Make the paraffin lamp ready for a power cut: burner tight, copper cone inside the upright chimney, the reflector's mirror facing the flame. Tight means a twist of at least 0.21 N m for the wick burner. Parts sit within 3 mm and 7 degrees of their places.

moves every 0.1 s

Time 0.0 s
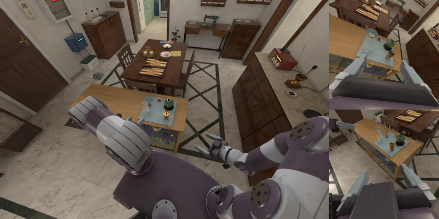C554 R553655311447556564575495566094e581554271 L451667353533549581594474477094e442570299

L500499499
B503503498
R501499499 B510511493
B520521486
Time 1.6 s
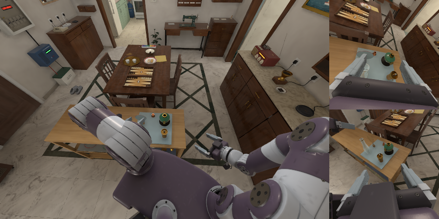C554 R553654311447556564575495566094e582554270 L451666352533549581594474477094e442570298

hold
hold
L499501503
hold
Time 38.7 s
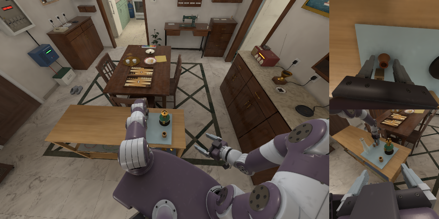C554 R553655311447556563575496566094e581555269 L448744401498600494598500481052e457641352

hold
L500499499
hold
hold
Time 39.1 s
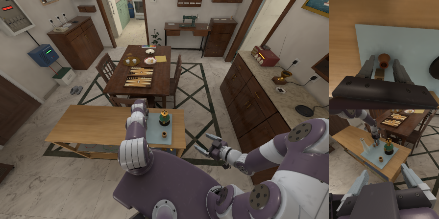C554 R553655311447556564575496566094e581555269 L447744401498600494598500481052e457642352

L500498499500500500460
L500498499500500500460
L501499499500500500460
L501499499500500500476
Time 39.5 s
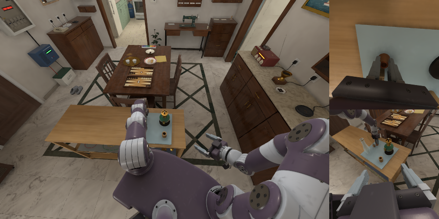C554 R553655311447556564575496566094e581555269 L447744401498600493598500481023e457642352

L501497499
L500486499
L501473499
L504460498500502500500
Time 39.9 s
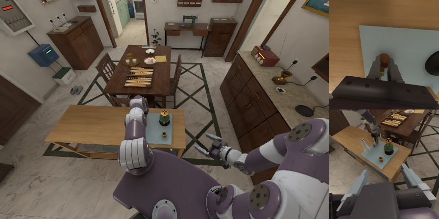C554 R553655311447556564575496566094e581555269 L448737401498600494598500481023e457633355

L508454497500504500500
L510449497500505500500
L512447496499505500500
L514447496499506500500
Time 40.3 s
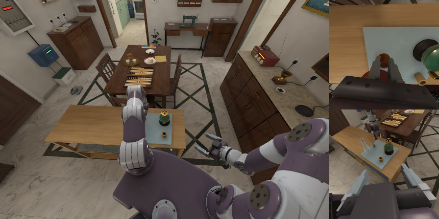C554 R553655311447556564575496566094e581555269 L452716400498600495597501474023e459609358

L516448497499507500500
L521452496499507500500
L528455495499507500500
L536464494499507499500
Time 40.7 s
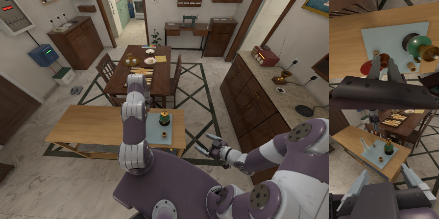C554 R553655311447556564575496566094e581555269 L460699400497600495594501466023e465589356

L544473494499507499500
L549485493499507500500
L552493493499506500500
L552498493499506499500
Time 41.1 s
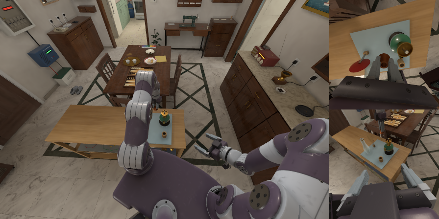C554 R553655311447556564575496566094e581555270 L482692397496600495590501456023e477583354

L549500493500506499500
L543501493500505499500
L534503494500504499500
L520507496
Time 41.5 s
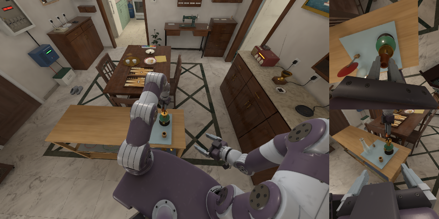C554 R552655311447556564575496566094e580555269 L498693395496600495586500450023e487584352

L508510498
L501508499
hold
hold
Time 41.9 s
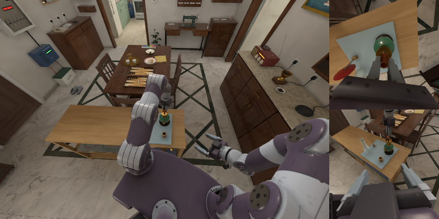C554 R552655311447556564575496566094e581555269 L499696395497600495586500450023e489587353

hold
hold
L499507498
L498515498
L499519499
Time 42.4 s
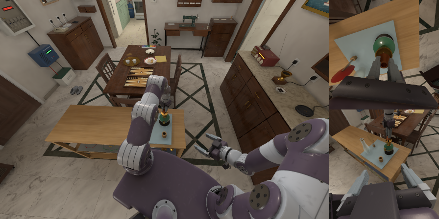C554 R552655311447556564575496566094e581555269 L499700395497600494586500450023e489589354

L500517500
L500515499
L500511499
L499510498
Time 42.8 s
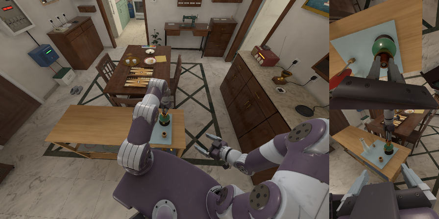C554 R552655311447556564575496566094e581555269 L499706395497600494586500450023e489595355

L500508499
hold
hold
L500502499
hold
